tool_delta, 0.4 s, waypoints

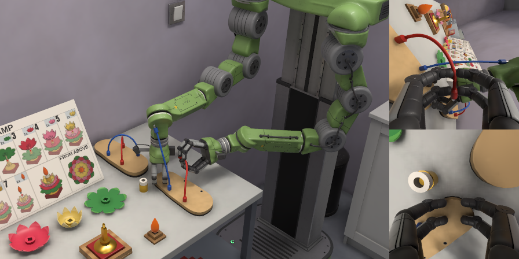R -91 1118 1480, 0 100 -1, -6 1 100, 23, tips 18 -20 131, 18 19 130, -18 19 130, -18 -20 130. L -20 1018 1454, -90 10 -42, -21 -95 23, 1, tips 19 9 130, 18 -8 130, -18 -11 129, -18 12 130. Base. Camera 1133, 2 52 85, 100 -3 0

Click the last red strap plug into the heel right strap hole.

R498503510499499500507t500497502i500504502m500507504r500494503 L491476497517509558499t500484489i500525481m500522485r500476484 B500500500
